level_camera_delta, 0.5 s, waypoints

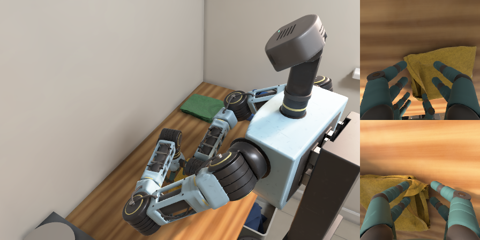R 48 942 653, 9 99 15, -53 17 -83, 40, tips 18 -28 131, 19 28 131, -19 28 131, -19 -28 131. L -54 900 740, 3 100 3, 59 -4 81, 50, tips 19 34 131, 19 -33 131, -19 -34 131, -19 33 131. Base. Camera 987, -3 63 77, 100 4 0

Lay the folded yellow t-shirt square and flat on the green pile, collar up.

R503474504491500506501t500500500i500500500m500500500r500500500 L498487507499499501499t500500500i500499500m500499500r500500500 B500500500
